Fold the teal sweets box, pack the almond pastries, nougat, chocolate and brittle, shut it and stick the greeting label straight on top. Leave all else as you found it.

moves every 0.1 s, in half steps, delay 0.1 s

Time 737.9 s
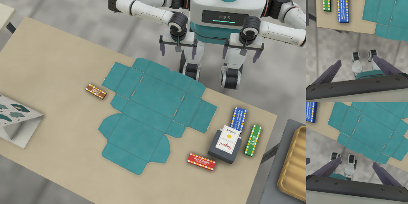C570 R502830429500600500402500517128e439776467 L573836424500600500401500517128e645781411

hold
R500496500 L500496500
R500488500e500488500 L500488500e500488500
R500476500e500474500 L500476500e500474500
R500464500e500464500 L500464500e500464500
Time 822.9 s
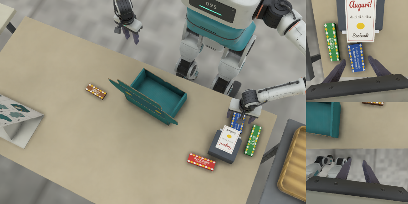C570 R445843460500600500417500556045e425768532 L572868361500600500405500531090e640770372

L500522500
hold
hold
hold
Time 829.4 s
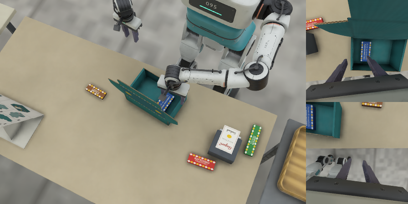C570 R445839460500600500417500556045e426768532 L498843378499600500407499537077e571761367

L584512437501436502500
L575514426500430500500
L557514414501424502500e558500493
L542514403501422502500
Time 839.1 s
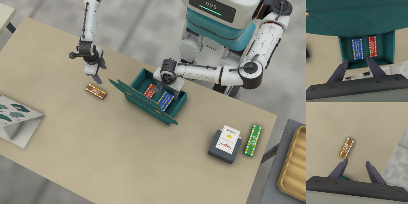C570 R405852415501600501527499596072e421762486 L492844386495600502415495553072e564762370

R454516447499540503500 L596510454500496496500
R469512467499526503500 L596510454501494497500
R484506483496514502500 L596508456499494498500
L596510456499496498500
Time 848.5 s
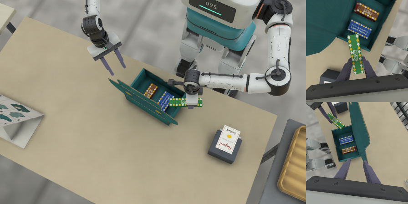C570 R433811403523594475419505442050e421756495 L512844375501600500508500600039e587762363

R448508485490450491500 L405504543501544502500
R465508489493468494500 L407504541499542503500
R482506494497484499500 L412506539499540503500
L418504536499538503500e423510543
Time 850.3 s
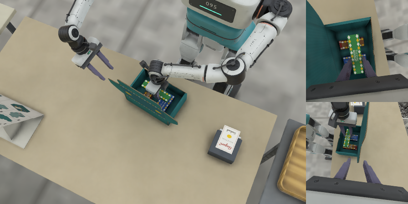C570 R422813400537591479443505418050e422760484 L479855390500600500557500582039e552772378

L500548500
L500532500
L500518500500498500514
L500508500
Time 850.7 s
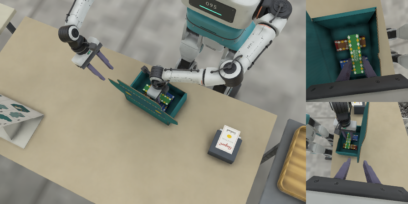C570 R422813400537591479443505418050e422760485 L479866390500600500557500582039e551778379

hold
hold
hold
hold
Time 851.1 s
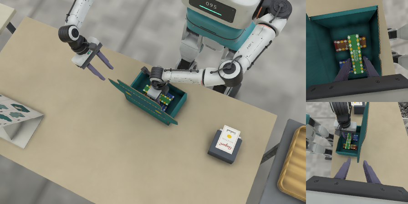C570 R422813400537591479443505418050e422760484 L479867390500600500557500582053e551779379

hold
hold
L500486500
L500468500
L502446499
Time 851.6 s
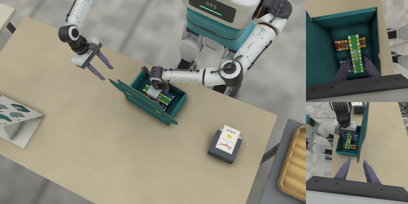C570 R422813400537591479443505418050e422760484 L479865390500600500557500583053e551778379

L503432501
L504424500e509454490
L514424498e517448489
Re501498502 L537438500e534458477
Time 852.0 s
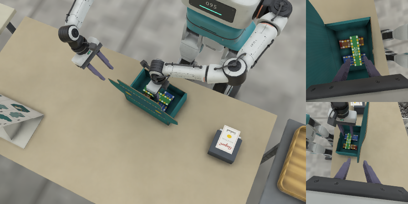C570 R422813400537591479443505418050e422760484 L480849390499600500557500582053e553770377

L561458501
L581478497
R501504502500500500500 L592498497
R498500501 L596504497
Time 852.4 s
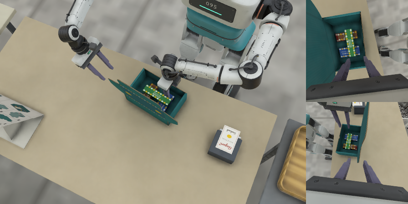C570 R423813400537591479443505418050e422760484 L495841389499600500557501582053e564763370

L599506498e584488472
L599506498
L596506497
L592506499
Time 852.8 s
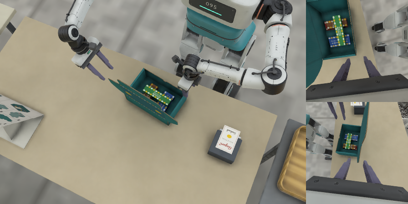C570 R422813400537590479443504418050e422760485 L516842389499600500557501582053e583761363

L584506498
L564504497
L541504500
L520502501
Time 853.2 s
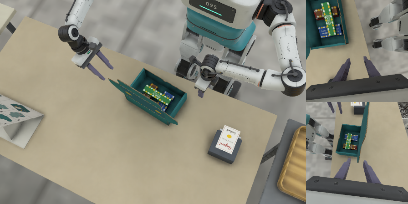C570 R422813400537591479443504418050e422760485 L532843389499600500557500582053e600762362

hold
hold
hold
B501500500
B503500500
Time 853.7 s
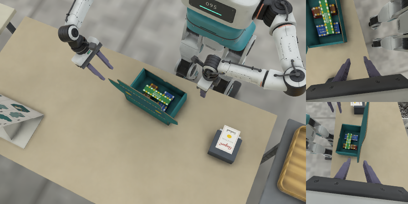C570 R422813400537591479443504418050e422760485 L533843389500600500557500582053e602762362

B504500500
hold
hold
hold
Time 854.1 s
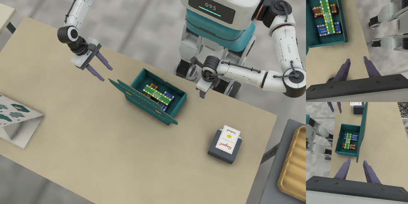C570 R422813399537591479443505418050e421760484 L533843387500600500557500582053e601762361

R507494506 L491494489500496504497
R513488510497500499500 L478486472501490508500
R519476509497500497500 L466472454502482514500
R526466505 L458458440500476522500
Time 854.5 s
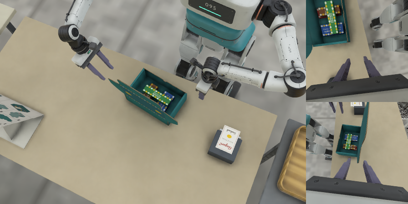C570 R423812400537590479443504418050e421760486 L530842385497600501554501584050e603762361

R535448485497498499500 L456446430502476525500
R544434465 L458440424503478527500
R547430450499500498500 L462436425504486524500e530492505
R544434449 L466434428507494523500e519488505
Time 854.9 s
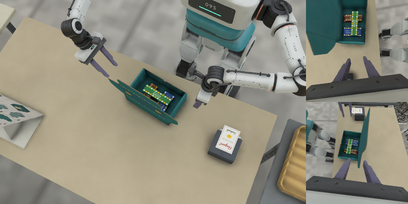C570 R430801397538589477443503418050e422756484 L521831370479598500537508593050e610761361

R533450458 L460436430512508519500
R522468474 L453442433514520514500
R509484485 L441458442516526508500
L435474453516528506500
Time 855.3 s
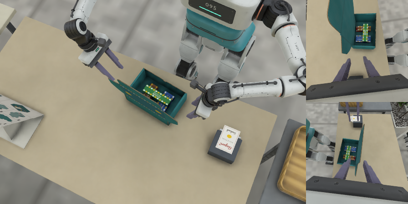C570 R438789388539589477443503418050e426751474 L512817354466594510541504591050e608760361

L444490469512524504500
L462498481507516501500
L481500491503506501500
hold
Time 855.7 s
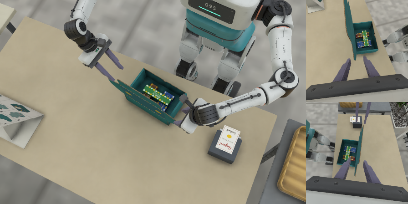C570 R438789388539589477443503418050e426751474 L501813347467591526556496583050e590762361

hold
hold
R504512498e499498503
R509524496500500500480e497502503
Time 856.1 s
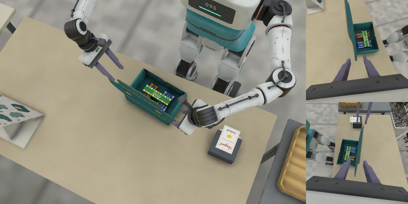C570 R438789388539589477443503418050e426751474 L500813347467591526556497583050e589762361

R516534491
R519542488502500499500
R519544488
R520544490499500498470
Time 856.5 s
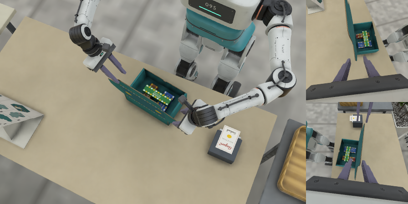C570 R441796386539589478443504418030e426753474 L500813347467591526556497583050e590762361

R516536491
R510526494
R509522496
hold
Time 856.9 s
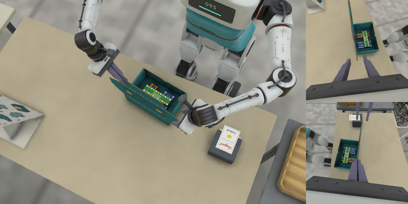C570 R444802384539589476443503418002e425756473 L500813347467591526556497583050e589762361

hold
hold
R506524500492500508500
R508526503480500515500e482502551
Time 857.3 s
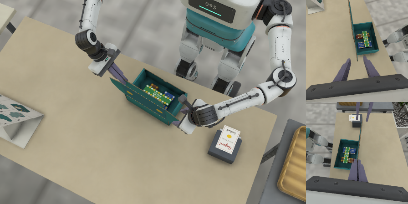C570 R444802384539589475443502418002e425756473 L500813347467591526556497583050e590762361

R512528508469500524500
R514530512459500532500
R512534514451500538500
R512536514446500542500
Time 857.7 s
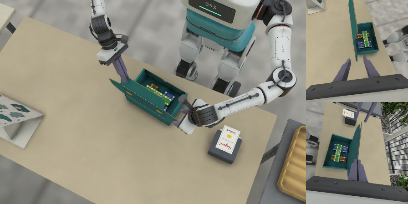C570 R446802386520583448446466423002e421757491 L500813347467591526556497583050e590762361

R512536514453498537500
R512532512462498529500
R509530507467498525500
R507530506471498523500
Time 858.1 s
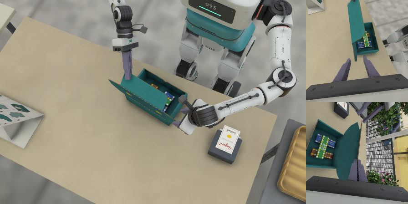C570 R448806389499559419461425446002e420765511 L500813347467591526556497583050e590762361

R507528506472498520500e504544526 Le500498500
R506526504473498520500e507550521 Le500500500
R505524502473498520500e506548519
R503522501473498520500e509548511
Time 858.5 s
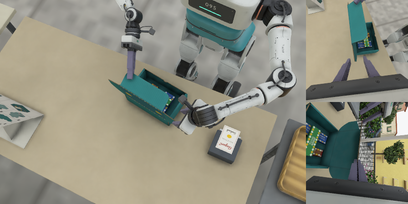C570 R449809390490535407477408468002e421775519 L500813347467591526556497583050e590762361

R502522499474498521500e508550510
R500520500472500522500e510552504
R500518500472500522500e514556503
R496518500471500523500e519560503
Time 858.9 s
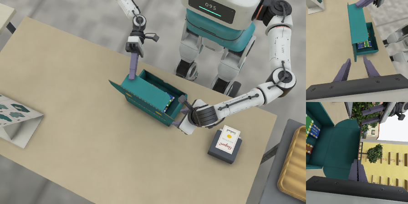C570 R450812391487509401493401492002e423786521 L500813347467591526556497583050e590762361

R493518499465502525500
R493516499463502526500
R498514501469502524500
R501510502475502519528
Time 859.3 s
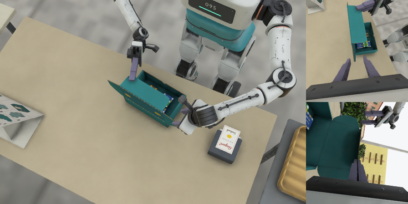C570 R449816390488480403512402519002e427800520 L500813346467591526556497583050e590762361

R500500500493500505500
R499492498514500492540
R499486498527502482540
R500488500536502477522
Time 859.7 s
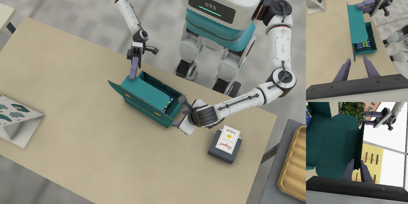C570 R449815391488480403512403518034e428802519 L500813347467591526556497583050e590762361

R503486501539500475500
R503488501538498476500e481438506
R500490500533500475500e482444499
R497492499531500476500
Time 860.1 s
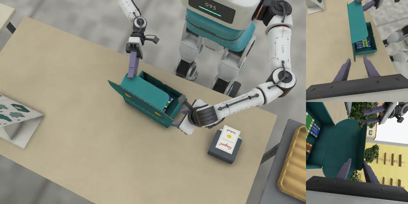C570 R450812391487510401494401491045e424791522 L500813347467591526556497583050e589762361

R499492498534500477500
R497492499534500477500
R493494503534500477500
R487494505534500477500
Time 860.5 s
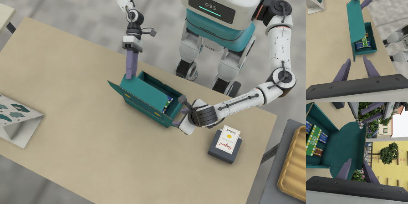C570 R449809390491535407478408467045e422781520 L500813346467591526556497583050e589762361

R485492511532500478505
R468490526527500480500
R449488543524500484500
R437492546528500480500
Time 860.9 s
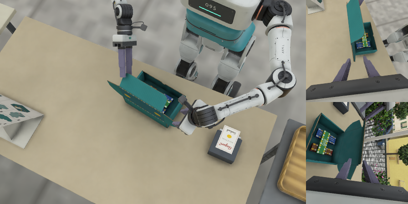C570 R443807395497556417465422449045e421774521 L500813346467591526556497583050e589762361

R435498536537500474500
R444508517552500468500
R456512503560500462500
R464512497560500462500
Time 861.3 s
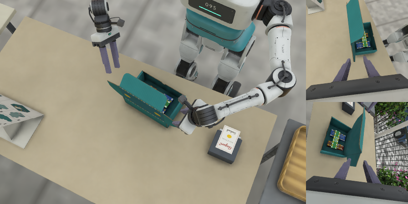C570 R429807401512578439451451428050e421771518 L500813347467591526556497583050e590762361

R469510498555500466500e495478372 Le500502500
R478516498549502471500 Le500494500
R487528495538502478500
R499538492525502487500
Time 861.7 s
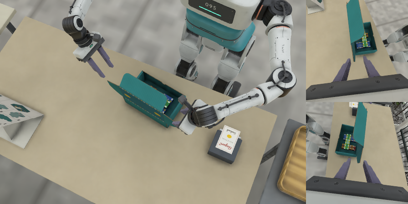C570 R423809400534590472444495417050e419768492 L500813347467591526556497583050e590762361

R508540492
R511528495503500501500
hold
hold
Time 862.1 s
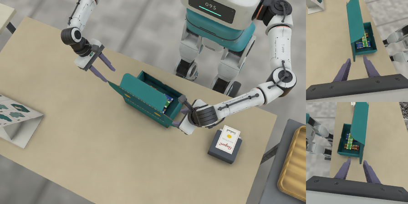C570 R424816399537590479444504417050e421769484 L500813347467591526556497583050e590762361

R499502498
hold
R500504496 L496508500
R501512491 L491520499
R504524483498500501480 L484536502498500501480
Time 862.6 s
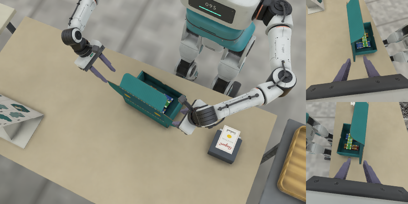C570 R424817398537591479444504417050e421770483 L500814346467591526556497583050e589762361

R508534477496500502500 L478550505
R512542478 L475556508
R516548482 L478556509
R519546488501500502469 L481548512
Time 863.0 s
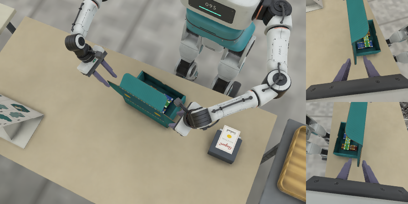C570 R426824394536590478444502417031e421773481 L495823347466591526556497583050e586767361

R516538491 L485538511
R510524494 L492524508498500501466e497504499
R508522499 L494510502
R506522500
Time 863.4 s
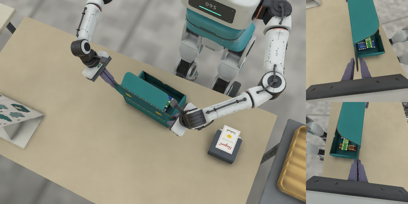C570 R429829392535591477444501417002e422775480 L492832350466591525556498583009e584770362

hold
hold
R509522501501510497500 L499502503502488499500
R512522504502524499500 L500502506502474499500
R516522508500538500500e489500546 L503502512500460500500
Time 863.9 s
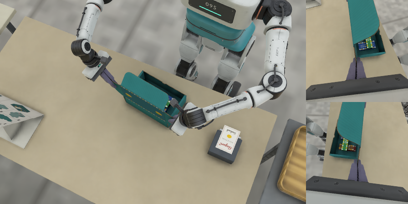C570 R429829392534591476441501419002e421776481 L492832350465591524553498585002e585770361

R519522509502550499500 L504502516500450500500
R522522511502558499500 L503502518502444499500
R524522510502560499500 L501502519502442499500e526470500
R524522510500558500500 L500502522500440500500
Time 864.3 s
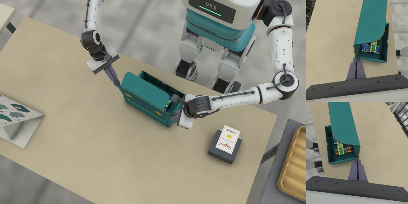C570 R431829395523591464416500446002e419775493 L493832353459591508520500598002e595768360

R525522507500558500500 L498502522498440501500
R524522505499558498500 L496502521501442502500
R523524503499558498500 L493504520501442502500
R522524502499558498500 L491504521501442502500
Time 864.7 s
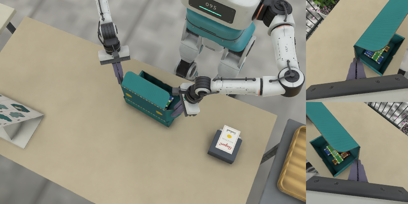C570 R436830396503589455401498488002e419774500 L494832357457589487474502597002e597761361

R522524502497558499500 L489504522501442502500
R522524500497558499500e502502458 L489504522500442504500
R520526501495556498500 L489506522499444507500e440490512
R519530505486552502500 L490510524492450512500
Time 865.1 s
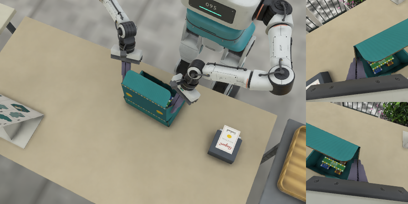C570 R441830397482587454406498533002e419774495 L493833362464587466434502575002e587759362

R520536511477546507500 L495516526484456520500
R518542517468532516500 L503524527474470526500
R515548522462518522500 L509530527467484529500
R512550523463508526500e511558500 L513534525464494528500
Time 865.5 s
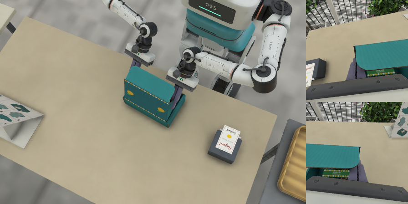C570 R446834398460573445421503561002e420781489 L492836367465573441413498550002e574762365

R509548522468502526500e514556498 L512534523463500526500
R506548519468500528500e521564498 L510536520463504526500
R505548517467502529500e525570492 L510538518461504527500
R504542514470502527500e527562487 L508536518467504525500e472590531
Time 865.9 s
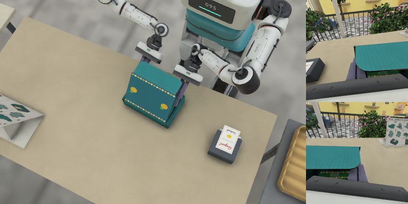C570 R449842403447540426421508561002e423795491 L495843371454541422413496549002e561775370

R502532510479502522500 L506528515473504520500e495586524
R500520506488502514540 L505518511486506512540e507556512
R498510501499504507540 L501508508495504504540
R495504498503504503540 L500504506501504502540
